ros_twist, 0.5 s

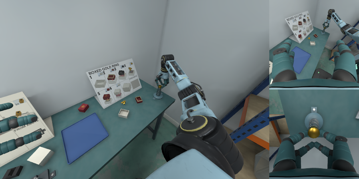R 422 -642 115, 0 0 -100, 100 1 0, 23, tips 17 -20 130, 19 19 130, -19 6 126, -19 -5 126. L 368 56 391, 32 -86 -40, -89 -41 17, 112, tips 19 66 131, 19 -66 131, -19 -66 131, -19 66 131. Base. Camera 117 -60 564, 58 -52 -63, -67 -74 0

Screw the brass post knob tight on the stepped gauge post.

right_twist: {linear: {x: -0.010, y: 0.000, z: -0.001}, angular: {x: 0.00, y: 0.00, z: -0.55}}
right_gripper: {position: 0.007}
right_thumb: {thumb_x: 0.000, thumb_y: 0.000, thumb_z: 0.000}
right_index: {index_x: 0.000, index_y: 0.000, index_z: 0.000}
right_middle: {middle_x: 0.000, middle_y: 0.000, middle_z: 0.000}
right_ring: {ring_x: 0.000, ring_y: 0.000, ring_z: 0.000}
left_twist: {linear: {x: 0.000, y: -0.001, z: 0.000}, angular: {x: 0.00, y: 0.00, z: 0.00}}
left_gripper: {position: 0.112}
left_thumb: {thumb_x: 0.000, thumb_y: 0.000, thumb_z: 0.000}
left_index: {index_x: 0.000, index_y: 0.000, index_z: 0.000}
left_middle: {middle_x: 0.000, middle_y: 0.000, middle_z: 0.000}
left_ring: {ring_x: 0.000, ring_y: 0.000, ring_z: 0.000}
cmd_vel: {linear: {x: 0.000, y: 0.000}, angular: {z: 0.000}}
